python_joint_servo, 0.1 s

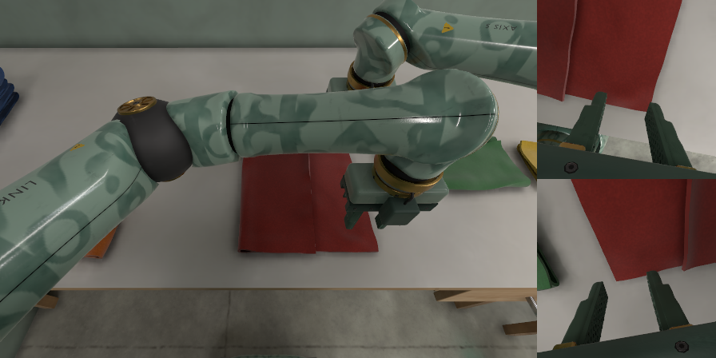R joints 109 35 -97 97 -126 95 34, 587 -162 867, 19 0 -98, 0 100 0, 41. L joints 93 -16 -81 86 122 -127 145, 376 -157 868, 0 0 -100, 0 -100 0, 40. Torso joints 204. Base. Head 0 54. Camera 201 0 1226, 58 0 -81, 0 -100 0
right.servo_j([1.895, 0.616, -1.695, 1.688, -2.200, 1.663, 0.589])
right.gripper.move(0.041)
left.servo_j([1.621, -0.282, -1.414, 1.505, 2.135, -2.211, 2.537])
left.gripper.move(0.040)
torso.move(0.204)
base.move(0.000, 0.000, 0.000)
head.move(-0.001, 0.948)

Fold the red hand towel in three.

right.servo_j([1.890, 0.618, -1.696, 1.689, -2.204, 1.658, 0.592])
left.servo_j([1.612, -0.289, -1.417, 1.495, 2.122, -2.207, 2.531])
head.move(-0.001, 0.950)
